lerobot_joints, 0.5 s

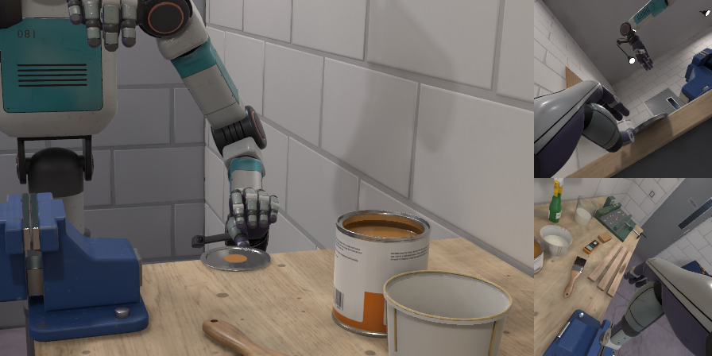R joints 96 8 -64 74 53 -98 56, 622 47 323, 0 0 -100, 100 0 0, 93, tips 15 -10 122, 21 103 119, 4 105 123, -13 105 119, -28 101 98. L joints -27 32 -7 106 28 45 -3, 403 254 17, 96 -22 -18, -17 4 -98, 23, tips 15 -28 122, 21 -66 123, 4 -67 123, -12 -66 120, -27 -67 108. Torso joints 443. Camera 1456 -48 379, -92 29 -24, 30 95 2
{"right_j1.pos": 96.4, "right_j2.pos": 8.1, "right_j3.pos": -64.5, "right_j4.pos": 74.1, "right_j5.pos": 53.0, "right_j6.pos": -97.7, "right_j7.pos": 55.9, "right_grip.pos": 100, "right_thumb_x.pos": 14.8, "right_thumb_y.pos": -9.7, "right_thumb_z.pos": 122.0, "right_index_x.pos": 21.3, "right_index_y.pos": 103.4, "right_index_z.pos": 119.1, "right_middle_x.pos": 3.9, "right_middle_y.pos": 105.1, "right_middle_z.pos": 122.9, "right_ring_x.pos": -12.6, "right_ring_y.pos": 105.4, "right_ring_z.pos": 119.5, "right_little_x.pos": -28.4, "right_little_y.pos": 101.5, "right_little_z.pos": 98.4, "left_j1.pos": -26.7, "left_j2.pos": 32.4, "left_j3.pos": -6.6, "left_j4.pos": 106.4, "left_j5.pos": 27.9, "left_j6.pos": 44.7, "left_j7.pos": -2.7, "left_grip.pos": 25, "left_thumb_x.pos": 14.9, "left_thumb_y.pos": -28.3, "left_thumb_z.pos": 122.4, "left_index_x.pos": 21.2, "left_index_y.pos": -65.7, "left_index_z.pos": 123.2, "left_middle_x.pos": 4.2, "left_middle_y.pos": -66.8, "left_middle_z.pos": 122.9, "left_ring_x.pos": -12.4, "left_ring_y.pos": -66.3, "left_ring_z.pos": 119.7, "left_little_x.pos": -27.2, "left_little_y.pos": -66.8, "left_little_z.pos": 107.5, "t1.pos": 442.9}

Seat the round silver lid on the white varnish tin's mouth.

{"right_j1.pos": 96.4, "right_j2.pos": 8.1, "right_j3.pos": -64.5, "right_j4.pos": 74.2, "right_j5.pos": 53.0, "right_j6.pos": -97.7, "right_j7.pos": 55.9, "right_grip.pos": 100, "right_thumb_x.pos": 14.8, "right_thumb_y.pos": -9.7, "right_thumb_z.pos": 122.0, "right_index_x.pos": 21.3, "right_index_y.pos": 103.4, "right_index_z.pos": 119.1, "right_middle_x.pos": 3.9, "right_middle_y.pos": 105.1, "right_middle_z.pos": 122.9, "right_ring_x.pos": -12.6, "right_ring_y.pos": 105.3, "right_ring_z.pos": 119.5, "right_little_x.pos": -28.4, "right_little_y.pos": 101.5, "right_little_z.pos": 98.4, "left_j1.pos": -18.7, "left_j2.pos": 28.9, "left_j3.pos": -10.4, "left_j4.pos": 96.8, "left_j5.pos": 25.1, "left_j6.pos": 52.5, "left_j7.pos": -1.9, "left_grip.pos": 9, "left_thumb_x.pos": 15.6, "left_thumb_y.pos": -38.9, "left_thumb_z.pos": 119.7, "left_index_x.pos": 21.0, "left_index_y.pos": -59.0, "left_index_z.pos": 122.4, "left_middle_x.pos": 4.2, "left_middle_y.pos": -61.9, "left_middle_z.pos": 122.2, "left_ring_x.pos": -12.4, "left_ring_y.pos": -64.1, "left_ring_z.pos": 119.7, "left_little_x.pos": -27.1, "left_little_y.pos": -65.2, "left_little_z.pos": 107.5, "t1.pos": 442.9}
